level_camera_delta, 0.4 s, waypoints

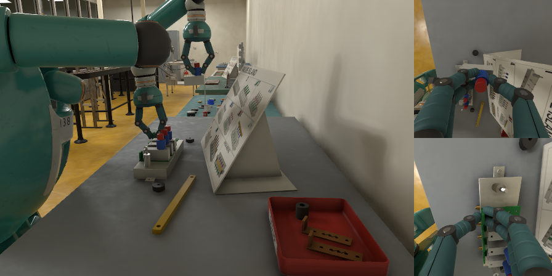R -171 251 967, 9 100 -1, 99 -9 -7, 1, tips 0 -10 146, 12 8 147, -12 8 147. L -30 63 1075, 1 100 0, 100 -1 -9, 13, tips 0 16 145, 12 -14 147, -12 -15 146. Base. Camera 317, 0 27 96, 100 2 0

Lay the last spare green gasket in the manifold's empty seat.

R500513500500500500500t500507497i500494498m500495498 L500499500500500500487t500489496i500511496m500511496
